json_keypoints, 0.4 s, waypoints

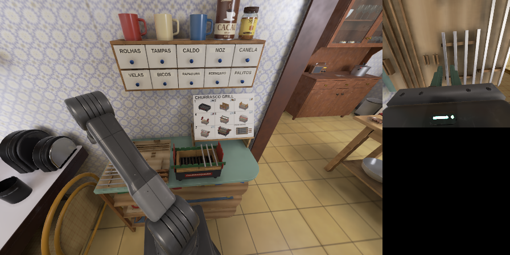R 579 302 61, 0 0 -100, -99 15 0, 18. Base. Camera -83 -18 749, 77 -18 -61, -23 -97 0
{"arm": {"points": [579.5, 302.3, 181.0, 598.3, 299.6, 61.0, 560.7, 305.1, 61.0]}, "base": [0.0, 0.0, 0.000]}

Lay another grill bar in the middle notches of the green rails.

{"arm": {"points": [579.3, 301.9, 147.7, 598.1, 299.3, 27.7, 560.5, 304.8, 27.7]}, "base": [0.1, 0.2, 0.000]}
